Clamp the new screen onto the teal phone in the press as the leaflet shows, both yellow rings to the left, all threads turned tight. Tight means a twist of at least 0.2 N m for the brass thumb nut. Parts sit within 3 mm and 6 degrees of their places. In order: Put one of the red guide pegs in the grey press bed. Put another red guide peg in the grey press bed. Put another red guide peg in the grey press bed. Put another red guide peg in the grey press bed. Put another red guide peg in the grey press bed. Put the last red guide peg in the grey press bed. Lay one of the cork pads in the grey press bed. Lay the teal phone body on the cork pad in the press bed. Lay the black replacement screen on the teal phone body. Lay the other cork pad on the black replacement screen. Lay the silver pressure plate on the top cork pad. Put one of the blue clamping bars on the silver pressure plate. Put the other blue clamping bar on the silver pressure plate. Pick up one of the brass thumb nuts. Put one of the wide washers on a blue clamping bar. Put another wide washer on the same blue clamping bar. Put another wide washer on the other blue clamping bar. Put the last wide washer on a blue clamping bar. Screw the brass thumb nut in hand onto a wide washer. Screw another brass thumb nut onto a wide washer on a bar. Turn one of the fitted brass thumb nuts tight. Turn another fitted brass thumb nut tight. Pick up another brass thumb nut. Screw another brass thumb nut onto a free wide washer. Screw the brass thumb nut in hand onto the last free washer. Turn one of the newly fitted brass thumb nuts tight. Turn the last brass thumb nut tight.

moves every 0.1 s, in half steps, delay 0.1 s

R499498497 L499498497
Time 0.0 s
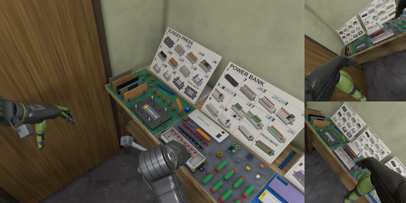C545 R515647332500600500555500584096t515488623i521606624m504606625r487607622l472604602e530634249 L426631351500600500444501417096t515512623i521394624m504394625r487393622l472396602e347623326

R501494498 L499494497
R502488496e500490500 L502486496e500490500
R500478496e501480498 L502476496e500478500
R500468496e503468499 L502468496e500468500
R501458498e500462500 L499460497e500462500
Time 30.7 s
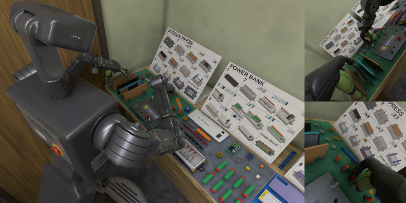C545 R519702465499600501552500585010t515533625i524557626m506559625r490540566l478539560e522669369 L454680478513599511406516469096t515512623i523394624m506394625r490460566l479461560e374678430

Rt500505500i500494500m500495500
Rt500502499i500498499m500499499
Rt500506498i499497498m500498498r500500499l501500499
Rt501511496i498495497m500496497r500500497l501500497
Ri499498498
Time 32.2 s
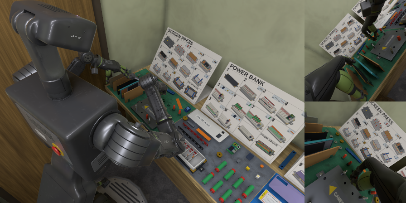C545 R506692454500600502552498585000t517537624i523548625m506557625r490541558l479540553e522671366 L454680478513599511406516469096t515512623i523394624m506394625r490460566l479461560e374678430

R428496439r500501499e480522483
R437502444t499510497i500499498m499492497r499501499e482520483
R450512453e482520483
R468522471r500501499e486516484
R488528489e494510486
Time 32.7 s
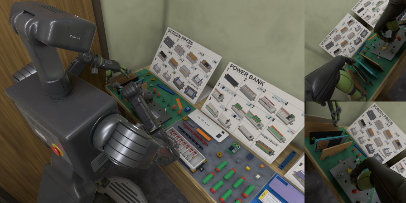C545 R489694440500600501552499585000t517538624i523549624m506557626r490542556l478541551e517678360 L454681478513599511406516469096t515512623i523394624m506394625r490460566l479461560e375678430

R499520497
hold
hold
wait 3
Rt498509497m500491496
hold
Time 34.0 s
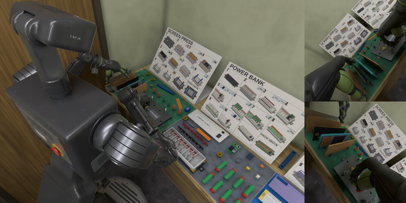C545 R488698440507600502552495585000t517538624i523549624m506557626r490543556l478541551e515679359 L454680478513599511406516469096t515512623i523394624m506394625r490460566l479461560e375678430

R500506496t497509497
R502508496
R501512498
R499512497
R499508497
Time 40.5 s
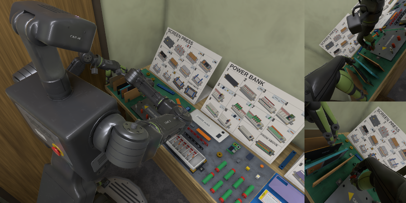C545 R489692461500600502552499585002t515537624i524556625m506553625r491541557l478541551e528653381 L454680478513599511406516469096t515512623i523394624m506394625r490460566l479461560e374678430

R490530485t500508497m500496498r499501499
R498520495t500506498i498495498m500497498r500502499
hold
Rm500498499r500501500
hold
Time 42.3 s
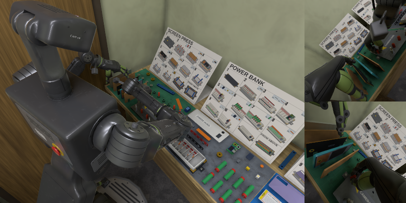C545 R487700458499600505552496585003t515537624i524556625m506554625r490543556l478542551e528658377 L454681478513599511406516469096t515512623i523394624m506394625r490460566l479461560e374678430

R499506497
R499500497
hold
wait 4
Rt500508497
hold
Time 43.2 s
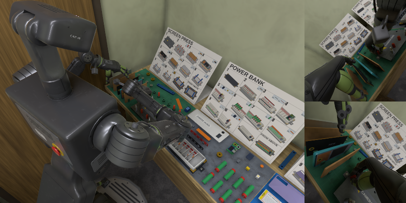C545 R487702458499600505552496585003t515537624i524556625m506554625r490543556l478542551e527659377 L454680478513599511406516469096t515512623i523394624m506394625r490460566l479461560e374678430

Ri499494498
hold
Rt500509498
Rt500507498i499496498
Rt500502500i500499500m500499500
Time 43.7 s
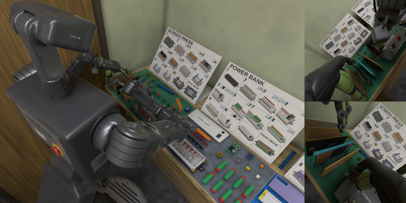C545 R487702458499600505552496585003t515537624i524556625m506554625r490543556l478542551e527659377 L454680478513599511406516469096t515512623i523394624m506394625r490460566l479461560e374678430

Rt500499500i500501500m500501500
Rt500497500i500503500m500503500
R501496498t500495500i500505500m500505500
R501478498t500487500i501513500m500517500r500498503l500500503
R503456499t500490500i500511500m500515500r500497504l500499503
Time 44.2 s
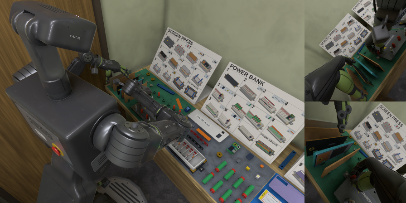C545 R487701458499600505552496585011t515533624i524561625m506558625r490543556l478542551e527659377 L454681478513599511406516469096t515512623i523394624m506394625r490460566l479461560e374678430

R515446506i499507500m500509500r500498506l501498506
R530448516498502499500i499501500e515468515
R550462529l500500503e518466514
R565480539497500501500r500500502l500500502e519470508
R576492545496500500500r500500502
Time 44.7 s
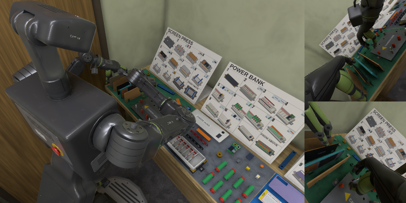C545 R495690463500600504553497585030t515524624i524569625m506570625r490540563l478540557e530652379 L454681478513599511406516469096t515512623i523394624m506394625r490460566l479461560e374678430

R573498546496500500500r500500502
R562510537r500500502l500500501
R547522527500500500500
R526530514
R508530502
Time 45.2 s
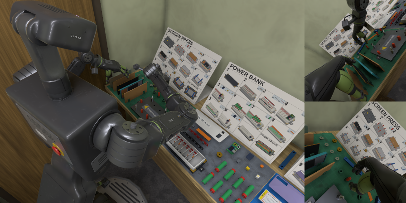C545 R512693474499600501552500585030t515524624i524569625m506570625r490540566l478540559e532648381 L454681478513599511406516469096t515512623i523394624m506394625r490460566l479461560e374678430

R499518497l501499500
R499504497
hold
hold
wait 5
R499514497t500505500i500495500m500495500
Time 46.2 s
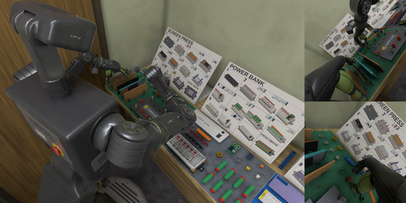C545 R512697474499600501552499585030t515524624i524569625m506570625r490540566l479539559e531650381 L454680478513599511406516469096t515512623i523394624m506394625r490460566l479461560e374678430

R500528496
R500526496t500505500i500495500m500495500
R499516497t500504500i500495500m500495500
Rt500504500i500495500m500495500
R502500496t500504500i500494500m500495500
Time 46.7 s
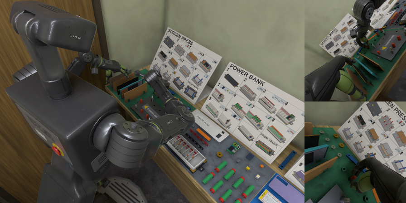C545 R512702474499600501552499585017t515530624i524562626m506563625r490540566l479539559e530652380 L454681478513599511406516469096t515512623i523394624m506394625r490460566l479461560e374678430

Rt500504500i500494500m500495500
Rt500504500i500494500m500495500
Rt500504500i500494500m500495500
Rt500505500i500494500m500495500
Rt500501499i500498499m500499499
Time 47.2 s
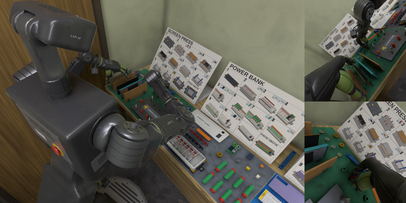C545 R512702474499600501552499585005t515535625i524554626m506556626r490540566l479539559e530652380 L454680478513599511406516469096t515512623i523394624m506394625r490460566l479461560e374678430

Rt501506498i499497498m500498498
Rt501510496i498495497m500496497r500500497l500500498
R499496497t501512496i499498498l501500497
R499488497t501510498i499499499m500497499r500500497
R500474496t502509498i500499499r500500497l501501497
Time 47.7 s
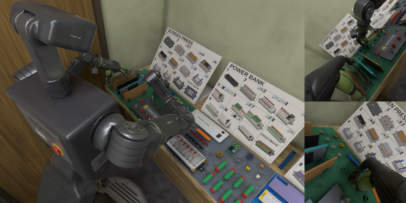C545 R512702474499600501552499585003t514535624i524551626m506555625r490540563l479539557e530652380 L454681478513599511406516469096t515512623i523394624m506394625r490460566l479461560e374678430

R499460488i500499499r500500497e514480503
R494454477i500499499r500500497l500500498
R484462449i499500499r500500497l500500498
R475476423498500499500
R473492415t502510497i499499499m500496498r500501498l500501498
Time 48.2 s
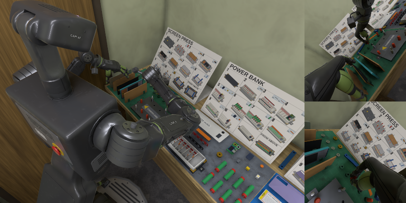C545 R510693466500600501553499585003t514535625i523551626m506555625r490540559l479539554e534650378 L454681478513599511406516469096t515512623i523394624m506394625r490460566l479461560e374678430

R476506422t503512496i500498498m500495498
R485522451t503513496i500498498r500501499
R492532480i499498498r499501499l500501499
R497522494i499498498m499494497
R499506497i499498498r500501499e502496501
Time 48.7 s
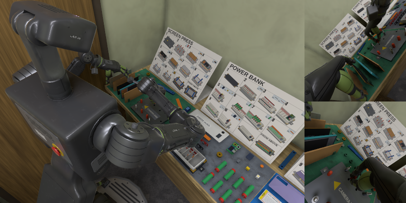C545 R505697453500600501553499585002t514536624i523551626m506555625r490541557l479541552e538655369 L454680478513599511406516469096t515512623i523394624m506394625r490460566l479461560e374678430

hold
hold
Ri499498498m500495498r499501499l500501499
hold
hold
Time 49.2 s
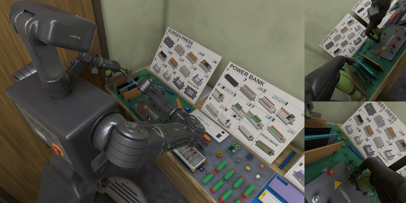C545 R505698453500600501552499585002t514536624i523551626m505555625r490542556l478542551e538655369 L454680478513599511406516469096t515512623i523394624m506394625r490460566l479461560e374678430

hold
hold
R500500500t502509497i500500498m501497498r500501500
R499504502
R498506499t502508497i500498498l500499501
R499504497t501507498i499496498m499495498
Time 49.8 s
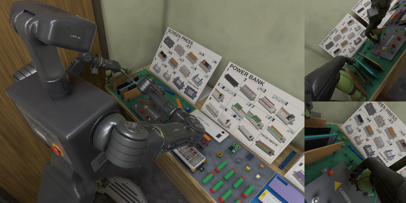C545 R505698454500600501553500585003t515537624i524553626m506556625r490543556l478542551e538655369 L454680478513599511406516469096t515512623i523394624m506394625r490460566l479461560e374678430

R499504497
R499506497
R499512497m500495498
R500516496497500501500t501509497i499495499l501501500
R500516496t501510497
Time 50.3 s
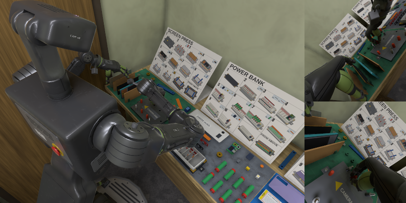C545 R505700454500600501552499585002t516537624i524553625m505555625r490543556l478541551e537656369 L454680478513598511406516469096t515512623i523394624m506394625r490460566l479461560e374678430

R502512496
hold
hold
hold
hold
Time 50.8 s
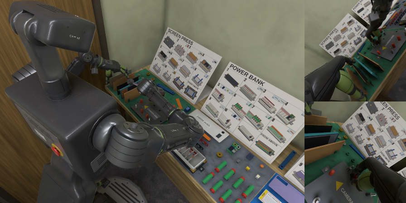C545 R505700454500600500552500585002t516537624i524552625m506555625r490543556l478542551e537656369 L454680478513599511406516469096t515512623i523394624m506394625r490460566l479461560e375678430

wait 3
R502498496t500511497
R501490494
R500490496
hold
hold
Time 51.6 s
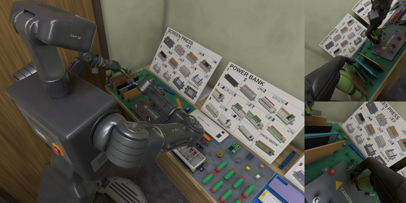C545 R505699454500600499553501585002t516537624i524552626m506556625r490543556l478542551e537655369 L454681479513599511406516469096t515512623i523394624m506394625r490460566l479461560e374678430

hold
R501496498t499509496m500494497
hold
hold
hold
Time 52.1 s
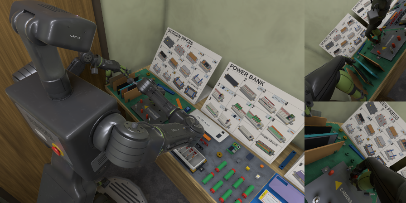C545 R505699453500600499553501585002t516537624i524552626m506555625r490543556l478542551e538655369 L454681478513599511406516469096t515512623i523394624m506394625r490460566l479461560e374678430

hold
R497500496500500491500
R496502495501500485500
R497502496501500489500
R500502496500500496500
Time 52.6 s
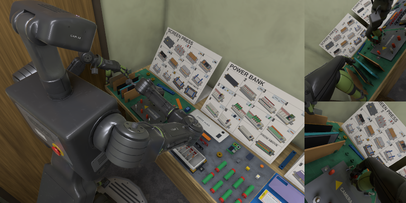C545 R505699453506600500552497585002t516537624i524552626m506555625r490543556l478542551e536655370 L454680478513599511406516469096t515512623i523394624m506394625r490460566l479461560e374678430

R502504496
R501508498
R499512497
R499514497
hold
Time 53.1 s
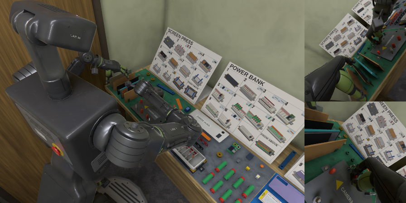C545 R505702453508600500552496585002t516537624i524552626m506555625r490543556l478542551e536656370 L454680478513599511406516469096t515512623i523394624m506394625r490460566l479461560e374678430

hold
R499498497
hold
hold
hold
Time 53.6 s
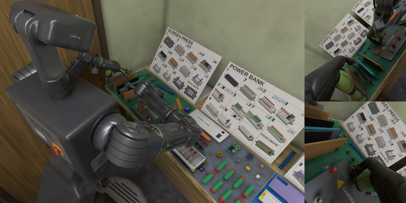C545 R505703453508600500552496585002t516537624i524552626m506555625r490543556l478542551e535657370 L454680478513599511406516469096t515512623i523394624m506394625r490460566l479461560e374678430

Rt498506499i499498499m500496499
hold
hold
hold
Rt499505498m500497498
